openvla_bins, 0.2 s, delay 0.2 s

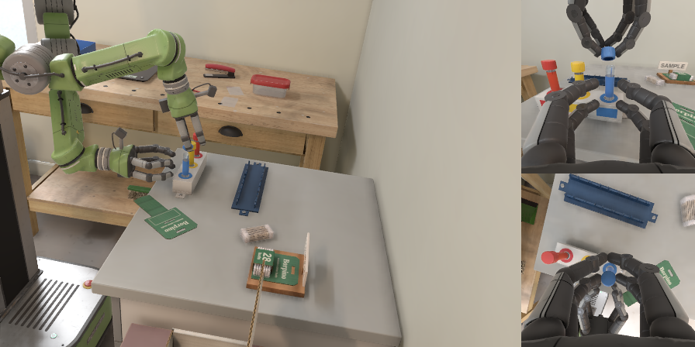R -170 -82 1188, 20 81 55, 22 51 -83, 0, tips 19 -7 146, 18 6 145, -18 18 146, -18 -18 146. L -243 -25 1213, 99 8 8, 3 50 -86, 25, tips 18 20 146, 18 -21 147, -18 -21 146, -18 21 147. Base. Camera 679, 11 -86 -50

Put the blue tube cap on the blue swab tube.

128 130 129 127 127 130 0 128 128 128 128 128 128 128 128 128 128 128 128 134 129 128 128 128 128 51 128 128 128 128 128 128 128 128 128 128 128 128 128 128 128
